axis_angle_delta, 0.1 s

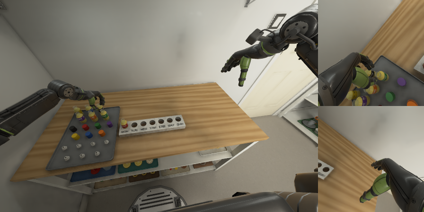R 469 -392 1120, 0 0 -100, 100 0 0, 96, tips 15 -12 123, 21 106 124, 4 106 125, -13 107 122, -28 104 102. L 600 274 905, 0 0 -100, -94 34 1, 29, tips 15 -25 124, 24 -69 125, 7 -69 125, -10 -40 66, -21 -39 60. Base. Camera 103 -13 1359, 69 -11 -71, -15 -99 0

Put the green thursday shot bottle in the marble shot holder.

right position: 0.0 0.0 0.0; thumb: 0.0 0.0 0.0
left position: 0.0 0.1 -0.1; rotation: 0.65 -0.50 0.57 0.1; gripper: 2.9; thumb: 0.1 -0.1 0.0; index: 0.0 0.0 0.0; middle: 0.0 0.0 0.0; little: 0.0 0.0 0.0
base: 0.0 0.0 0.0
